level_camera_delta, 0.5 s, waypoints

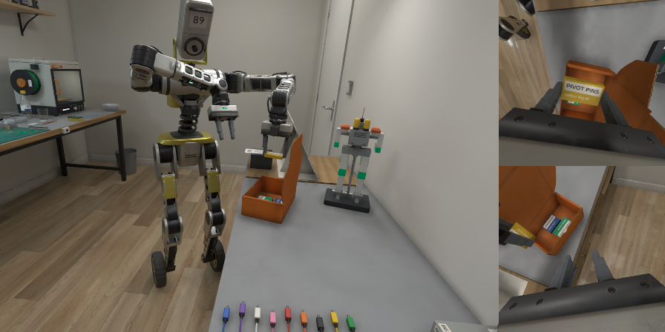R -71 255 1080, 24 85 -48, -89 0 -45, 37. L 118 306 1060, 0 100 1, 93 1 -36, 69. Base. Camera 488, 2 33 95, 100 -6 0

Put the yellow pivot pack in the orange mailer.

R500500500 L491573482499499500490
